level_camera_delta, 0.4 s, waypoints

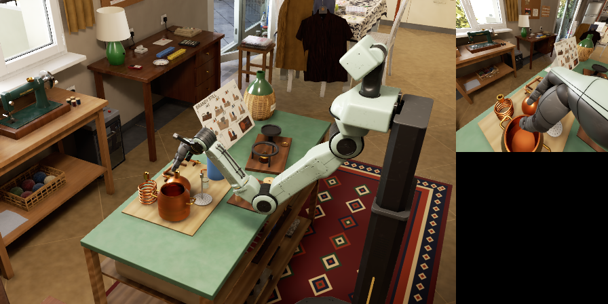R -208 1062 1637, -52 85 2, 5 1 100, 26, tips 20 14 149, 22 65 151, 8 52 89, -14 48 80. Base. Camera 1314, 1 52 85, 100 -1 0

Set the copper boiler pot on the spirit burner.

R500500500500500500486t500513500i501498500m500500500r500500500 B500500500
